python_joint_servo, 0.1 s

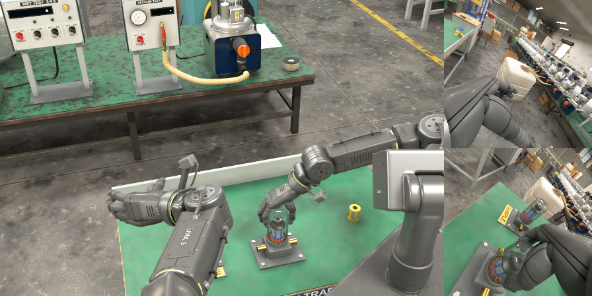R joints 109 62 -116 118 91 -42 4, 476 -179 117, -1 -1 -100, 64 77 -2, 51, tips 13 9 105, 18 71 105, 4 73 105, -11 68 102, -23 68 92. L joints -9 132 40 130 65 -66 173, 505 210 446, 84 -42 -34, -42 -90 8, 81, tips 13 10 103, 18 -89 104, 3 -89 105, -11 -90 102, -24 -88 86. Torso joints 673. Base. Camera -161 595 1058, 61 -55 -57, -69 -72 -3
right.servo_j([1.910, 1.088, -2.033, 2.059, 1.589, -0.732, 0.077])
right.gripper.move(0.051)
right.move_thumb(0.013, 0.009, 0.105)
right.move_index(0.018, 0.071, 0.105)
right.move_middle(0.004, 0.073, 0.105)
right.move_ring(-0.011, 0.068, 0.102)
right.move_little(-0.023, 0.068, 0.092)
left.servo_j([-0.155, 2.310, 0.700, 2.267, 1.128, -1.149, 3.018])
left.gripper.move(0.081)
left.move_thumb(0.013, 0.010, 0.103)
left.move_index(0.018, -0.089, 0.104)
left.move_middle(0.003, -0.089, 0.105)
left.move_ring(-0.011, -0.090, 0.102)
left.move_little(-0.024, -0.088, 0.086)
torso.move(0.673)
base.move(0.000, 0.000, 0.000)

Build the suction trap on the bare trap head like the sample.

right.servo_j([1.914, 1.045, -2.017, 2.206, 1.081, -0.945, 1.014])
right.gripper.move(0.035)
right.move_thumb(0.015, 0.036, 0.100)
right.move_index(0.018, 0.056, 0.103)
right.move_middle(0.004, 0.062, 0.104)
right.move_ring(-0.010, 0.063, 0.101)
right.move_little(-0.023, 0.067, 0.092)
left.servo_j([-0.151, 2.311, 0.703, 2.259, 1.138, -1.147, 3.007])
torso.move(0.670)
